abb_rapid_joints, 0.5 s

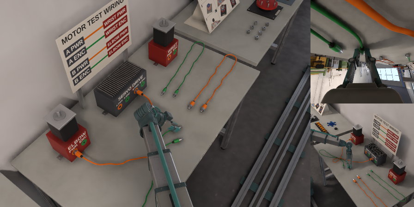R joints 41 79 125 118 -40 -75 90, 495 -576 21, -33 -54 -78, 85 -52 0, 14. Torso joints 648. Base. Camera 111 112 1152, 37 -51 -77, -81 -58 0
MoveAbsJ [41.1,78.6,125.3,118.3,-40.0,-75.1,89.9], vmax, fine, tool0;
g_MoveTo 14.1;
Set_torso [647.5];
Set_base [0.0,0.0,0.0];

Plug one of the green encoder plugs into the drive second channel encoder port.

MoveAbsJ [41.3,80.7,121.0,114.0,-39.5,-73.8,84.7], vmax, fine, tool0;
g_MoveTo 0.0;
